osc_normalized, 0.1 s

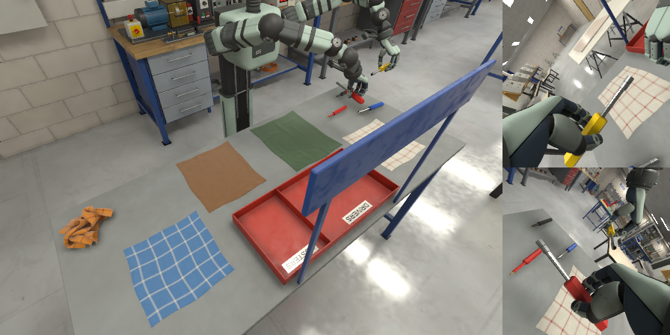R 567 115 204, 0 0 -100, 24 97 0, 16, tips 12 24 104, 17 52 105, 3 53 105, -11 54 102. L 573 312 263, 0 0 -100, -100 1 0, 18, tips 13 -22 105, 18 -52 106, 4 -53 105, -10 -52 102. Base. Camera 1037 -833 770, -54 44 -72, 64 77 -1

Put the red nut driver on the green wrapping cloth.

[0.000, 0.000, 0.000, 0.000, 0.000, 0.000, 0.98, 0.000, 0.000, 0.000, 0.000, 0.000, 0.000, 0.000, 0.000, 0.000, 0.000, 0.000, 0.000, -0.002, -0.002, 0.001, 0.000, 0.000, 0.000, 0.93, 0.000, 0.000, 0.000, 0.000, 0.000, 0.000, 0.000, 0.000, 0.000, 0.000, 0.000, 0.000, -0.120, -0.059, -0.026]
